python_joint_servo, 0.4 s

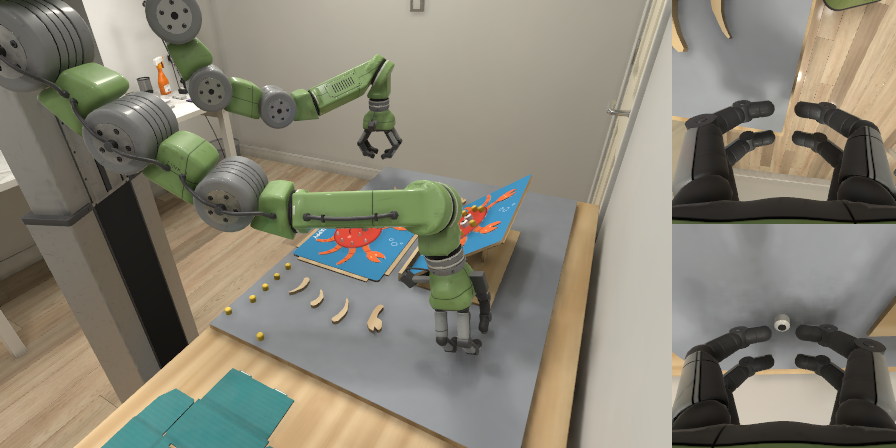R joints 0 40 1 52 146 89 87, 718 -224 31, 32 -12 -94, 37 93 0, 23, tips 18 -20 130, 18 20 131, -18 20 131, -18 -19 131. L joints 31 14 39 53 131 133 88, 514 457 74, 1 0 -100, -98 21 -1, 19, tips 18 17 131, 18 -17 131, -18 -17 130, -18 17 130. Torso joints 750. Base. Camera 606 -741 580, -17 83 -53, 98 16 -6
right.servo_j([-0.007, 0.704, 0.024, 0.904, 2.555, 1.549, 1.516])
right.gripper.move(0.023)
right.move_thumb(0.018, -0.020, 0.130)
right.move_index(0.018, 0.020, 0.131)
right.move_middle(-0.018, 0.020, 0.131)
right.move_ring(-0.018, -0.019, 0.131)
left.servo_j([0.544, 0.248, 0.675, 0.919, 2.293, 2.322, 1.530])
left.gripper.move(0.019)
left.move_thumb(0.018, 0.017, 0.131)
left.move_index(0.018, -0.017, 0.131)
left.move_middle(-0.018, -0.017, 0.130)
left.move_ring(-0.018, 0.017, 0.130)
torso.move(0.750)
base.move(0.000, 0.000, 0.000)

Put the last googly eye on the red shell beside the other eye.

right.servo_j([-0.007, 0.716, 0.001, 0.874, 2.572, 1.500, 1.541])
right.move_thumb(0.018, -0.019, 0.131)
right.move_ring(-0.018, -0.020, 0.131)
left.move_index(0.018, -0.017, 0.130)
left.move_middle(-0.018, -0.018, 0.130)
left.move_ring(-0.018, 0.016, 0.130)
